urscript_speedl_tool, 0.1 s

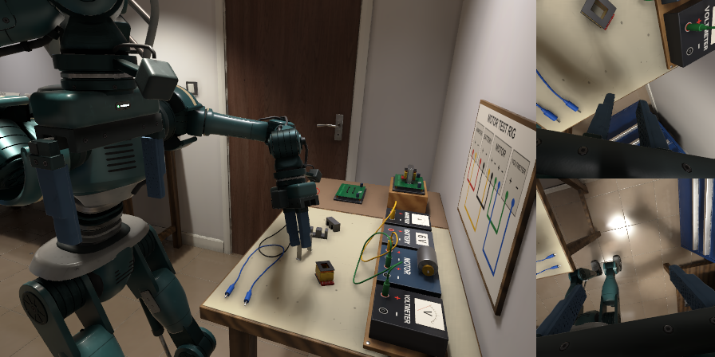R -158 144 326, 0 100 0, -36 0 -93, 110. L 71 352 623, 16 93 -33, 50 -37 -79, 30. Base. Camera 500, 0 32 95, 100 -1 0

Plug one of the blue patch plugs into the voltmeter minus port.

speedl(in_tool([0.000, 0.000, 0.000, 0.00, 0.00, 0.00]), a=5) # right
rq_move(0) # right
speedl(in_tool([-0.055, -0.117, 0.001, -0.03, -0.71, -1.06]), a=5) # left
rq_move(185) # left
set_base([0.000, 0.000, 0.00])
